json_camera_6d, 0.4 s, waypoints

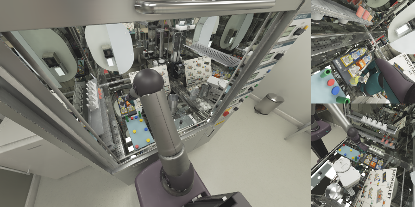R -199 7 887, 12 61 79, -70 -50 50, 8, tips 15 28 124, 16 59 126, 7 45 63, -10 42 56, -22 42 51. Base. Camera 785, 0 -70 -72
{"arm": {"position": [-0.199, 0.007, 0.887], "rotation": [-0.699, 0.616, -0.364, -0.704, -0.504, 0.500], "gripper": 0.008, "thumb": [0.015, 0.028, 0.124], "index": [0.016, 0.059, 0.126], "middle": [0.007, 0.045, 0.063], "ring": [-0.010, 0.042, 0.056], "little": [-0.022, 0.042, 0.051]}, "base": [0.000, 0.000, 0.000]}

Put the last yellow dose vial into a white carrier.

{"arm": {"position": [-0.237, -0.025, 0.945], "rotation": [-0.699, 0.617, -0.361, -0.704, -0.509, 0.495], "gripper": 0.000, "thumb": [0.016, 0.040, 0.121], "index": [0.018, 0.047, 0.122], "middle": [0.007, 0.045, 0.062], "ring": [-0.010, 0.042, 0.056], "little": [-0.022, 0.042, 0.051]}, "base": [0.000, 0.000, 0.000]}
